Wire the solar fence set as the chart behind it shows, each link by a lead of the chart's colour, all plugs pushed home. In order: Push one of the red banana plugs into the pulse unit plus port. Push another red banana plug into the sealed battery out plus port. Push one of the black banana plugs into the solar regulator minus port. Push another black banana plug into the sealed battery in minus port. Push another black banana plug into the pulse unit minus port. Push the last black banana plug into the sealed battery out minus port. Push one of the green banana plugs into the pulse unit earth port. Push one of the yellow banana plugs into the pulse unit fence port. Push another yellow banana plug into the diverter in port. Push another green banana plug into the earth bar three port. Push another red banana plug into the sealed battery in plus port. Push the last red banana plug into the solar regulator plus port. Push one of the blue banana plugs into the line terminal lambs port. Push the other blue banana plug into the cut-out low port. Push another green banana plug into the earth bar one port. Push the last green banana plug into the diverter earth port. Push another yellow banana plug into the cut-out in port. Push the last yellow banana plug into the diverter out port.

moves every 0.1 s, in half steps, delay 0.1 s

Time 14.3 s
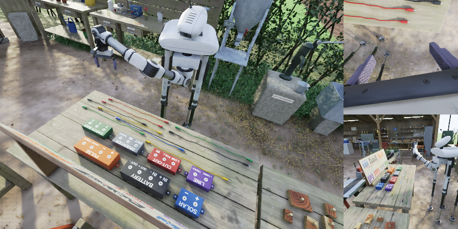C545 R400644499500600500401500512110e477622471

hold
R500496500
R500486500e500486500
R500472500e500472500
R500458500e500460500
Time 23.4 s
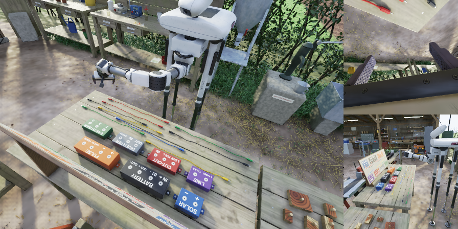C545 R393668490472583548407489465110e490613423

hold
R500500500500500500500
hold
R500502498502498500460
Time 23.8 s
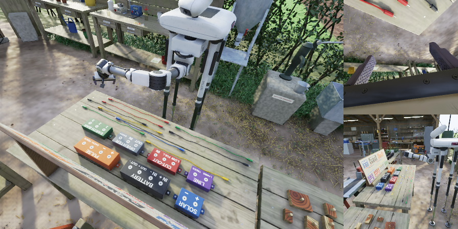C545 R393669489473584547407490464110e491612423

R499520494504494501460
R498542484510488503460
R496570474516480502500
R497586466521474503500
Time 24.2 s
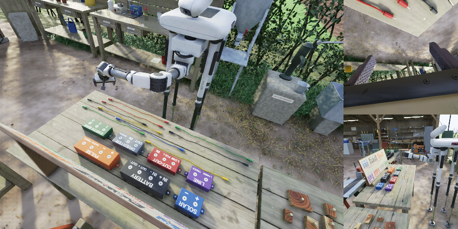C545 R393673488470582549409491460110e492615422

R497596464523470503460e537574477
R497592462523470503460e538570481
R497578468519476503460e531562488
R497558476514482502472
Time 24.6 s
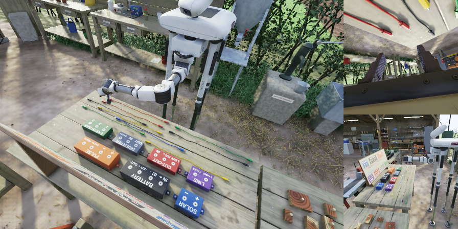C545 R392691481459573554418497442057e499630417

R498532486508490501500
hold
hold
hold
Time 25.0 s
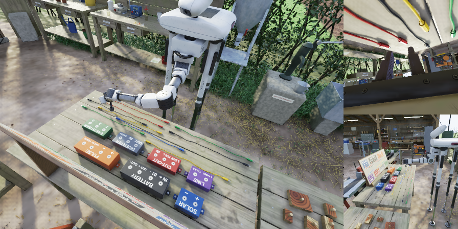C545 R392699477454569556423501436029e502637416

hold
R486514516
R472530532
R463544542
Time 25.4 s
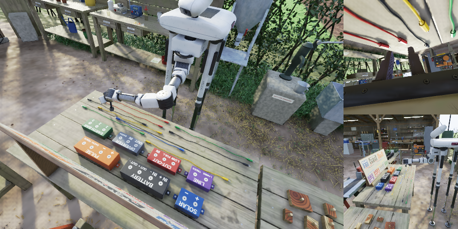C545 R391699478454569555424500436029e501638417

R467548537498500500500
R477544525
R488532512
R494516503e491506505
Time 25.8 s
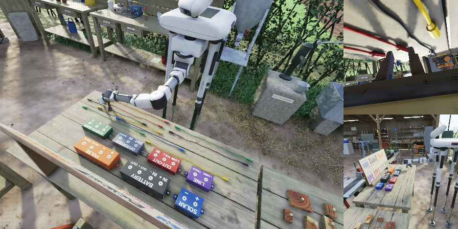C545 R385709486454570555423500436029e492643421

R498506500500502500500e494498503
R500506500500502500471e498496500
Re500500500
hold
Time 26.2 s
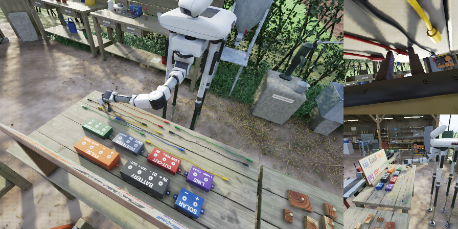C545 R384710486454569556423500436029e491643421

hold
hold
hold
hold
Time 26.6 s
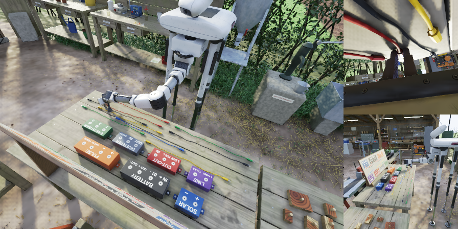C545 R384710486454569556423500436012e491643421

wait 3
R500482500
R500456498498500500500
R503424493492506497500
R510408482482512490500
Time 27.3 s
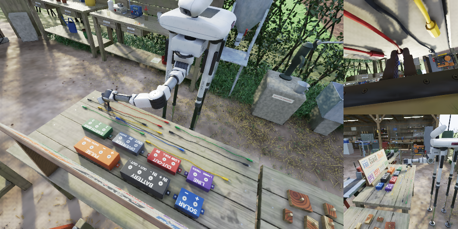C545 R384706486454569555423499436012e492640421

R522400458474520486500e494404503
R535404434467526482500
R550422408463528481500
R558446393463528481500
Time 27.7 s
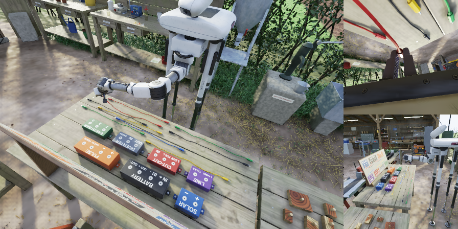C545 R388687478467581547415496447012e492623421

R562468382461528483500e528438500
R564482378462528485500e530444500
R565490376460528488500e534450499
R565496376460526488500e534458499
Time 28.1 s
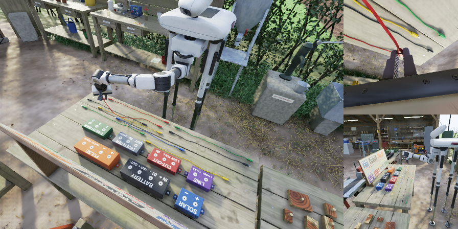C545 R401679456484595528406495465012e497610421

R565496376460526489500e542472494
R563496376460526491500e549490487
R563496376461526493500
R563494376461526495500e561498485
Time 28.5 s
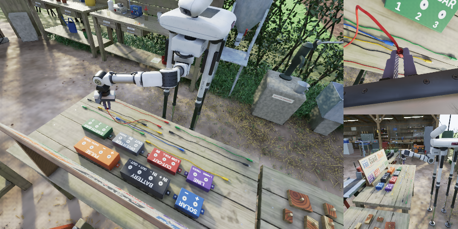C545 R414678431494600503401494485012e506605419

R563494376459526498500e567498487
R563496376460526500500e569498488
R557498373460526500500e573510488
R551500372462526501500e569518488
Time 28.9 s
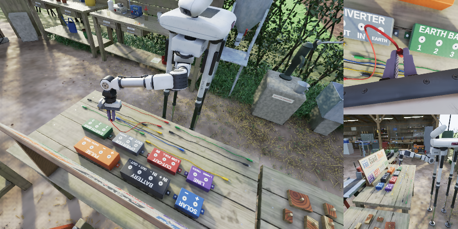C545 R427677405494597476400495505012e519604417

R538506369462528503500e559516492
R526512367460528506500e548512495
R507518380461528508500e534518495
R491524396461528510500e523524495
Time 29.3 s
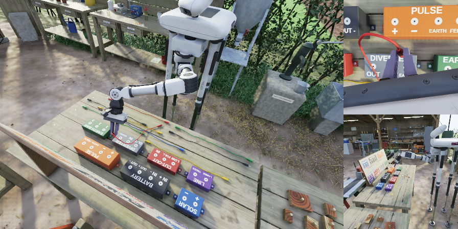C545 R435678379485587453403497525012e531607415

R481524420467524509500
R480520444477518507500
R484512472487510506500
R493506491
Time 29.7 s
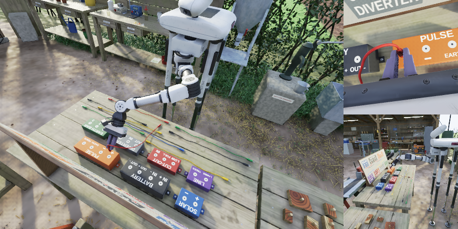C545 R433682361472574438409500541012e534613414

hold
hold
hold
hold
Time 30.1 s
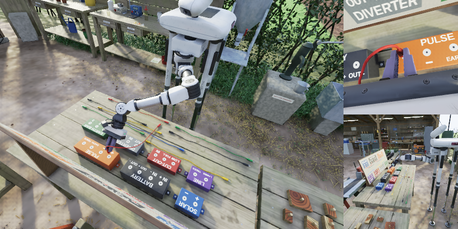C545 R432683360470572437410500543012e534614413

hold
R494520503
R493538505e485518496
R492540499
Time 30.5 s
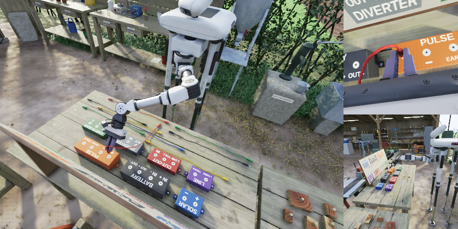C545 R432684360470572437410500543012e534615413

R493524491
R497514492
R500514498
hold
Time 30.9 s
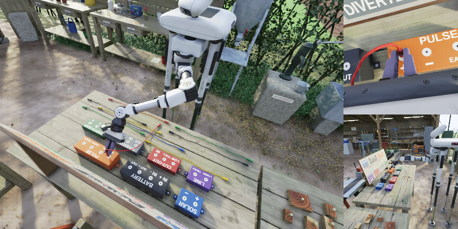C545 R430689359470572437410500543012e532618413

hold
hold
hold
R498512500
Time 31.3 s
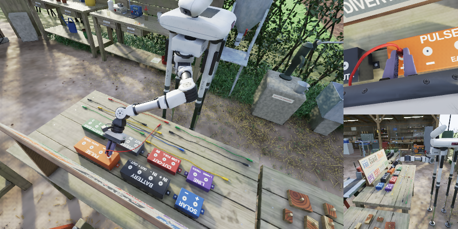C545 R431691359470572437409500542012e532619412

R498522500
R498528500
R498530500
R498524500
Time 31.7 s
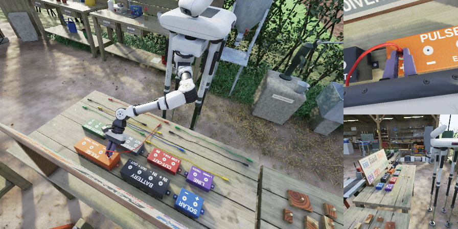C545 R431693359470571436409500542012e531620412

hold
hold
hold
R498510500
R500500500506500497510e500488502
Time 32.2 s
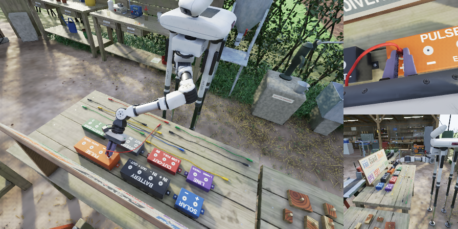C545 R431693359470570435409500542012e531621412

R498498500e498486502
R498498502502500500500
hold
hold
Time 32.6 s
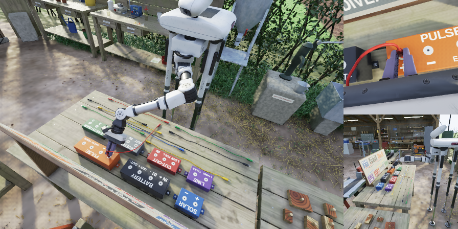C545 R430692360470571437409500542018e531620412

hold
R502498502
R508492513
R516486528502500498500
R529482548509502495500e527468506
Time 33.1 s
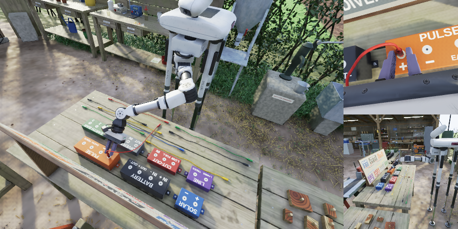C545 R431692361470572437409500542022e532619412

R539480563521504489500e534456509
R551480578534506483500e536450513
R561484586543506478500
R567488591549506475500
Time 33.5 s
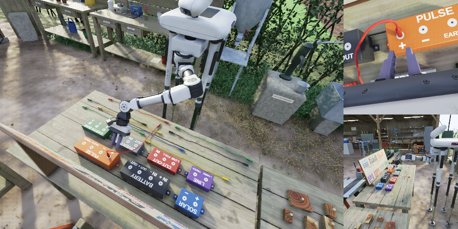C545 R438688372474581447410500545022e538611414

R569490591551508473500e532478510
R571494591550508471500e527484508
R573496589550508471500e521494505
R573498589550506471500e516506502
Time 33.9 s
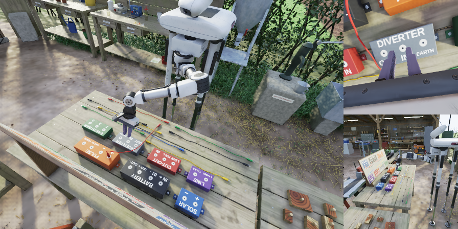C545 R452686391489597478413501549022e545606416

R575498586550506469500e514510500
R575502586550508469500e512514498
R577506584550508469500e505520495
R580516578550506467500e505530493
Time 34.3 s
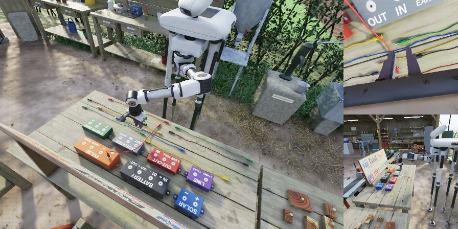C545 R465685406506600507415501553022e549607417

R581526569550506467500e499540490
R572540550552506466500e486554486
R559548530550508467500
R540548511542506470500
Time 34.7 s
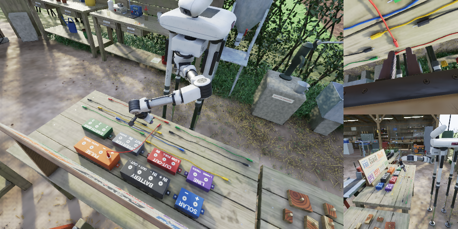C545 R481689421528588539418501557022e549615415

R526540498531506477500
R514522496516502488500
hold
R500500500
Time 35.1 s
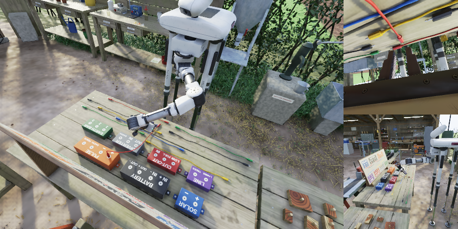C545 R489698423545567559420499561022e543626412

hold
hold
hold
R512516514
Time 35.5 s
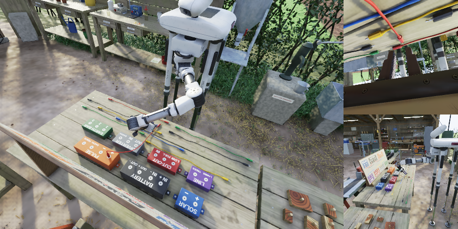C545 R489698423545567559420500560022e543626412

R523534531500498500500
R528548540500496500500e529514504
R528550539500494500500
R520544525
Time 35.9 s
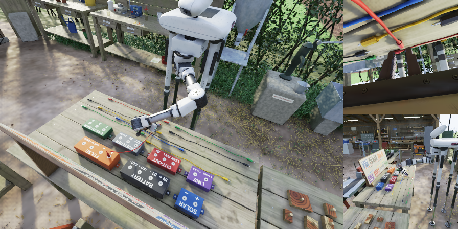C545 R492704428544567560420500559022e546628413

R510534515500496500500
R503518506
hold
R500508502500500500479
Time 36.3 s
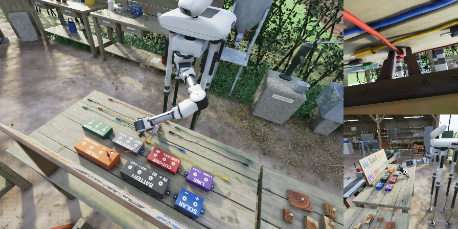C545 R495710432543567561418500557022e549631413

hold
hold
hold
hold
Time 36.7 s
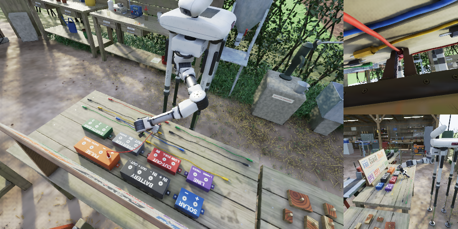C545 R495710432543567561418500557012e549631413

hold
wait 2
R502482500
R500454498498500500500
R499424492489500506500e519440507
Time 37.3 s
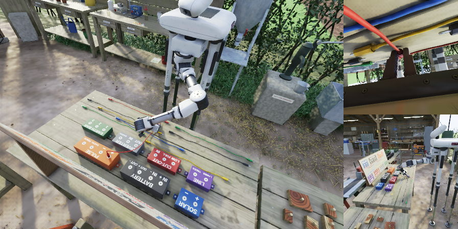C545 R495708432543567561418500557012e549631413

R497408482480498513500e534420515
R498398458467496521500e546406526
R494398430459496524500e553406535
R492414404455496527500e547422536
